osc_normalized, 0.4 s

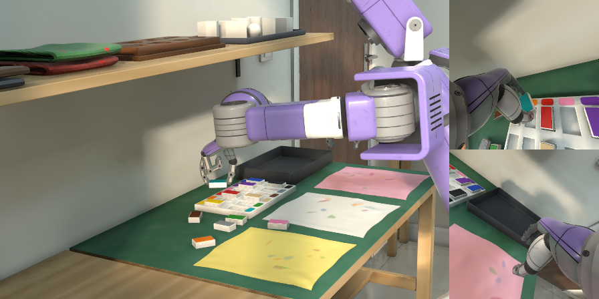R 434 -372 87, 0 0 -100, 100 5 0, 61, tips 15 9 125, 24 85 125, 6 85 125, -10 40 66. L 594 62 66, 1 0 -100, -85 -52 0, 26, tips 15 -18 124, 15 -74 125, 6 -45 63, -10 -42 56. Base. Camera -379 1435 544, 55 -80 -23, -83 -56 -3

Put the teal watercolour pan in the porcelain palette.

[0.000, 0.000, 0.000, 0.000, 0.000, 0.000, -0.28, 0.000, 0.000, 0.000, 0.000, 0.000, 0.000, 0.000, 0.000, 0.000, 0.000, 0.000, 0.000, -0.268, 0.144, -0.031, -0.001, -0.002, -0.389, 0.77, 0.000, 0.000, 0.000, 0.000, 0.000, 0.000, 0.000, 0.000, 0.000, 0.000, 0.000, 0.000, 0.000, 0.000, 0.000]
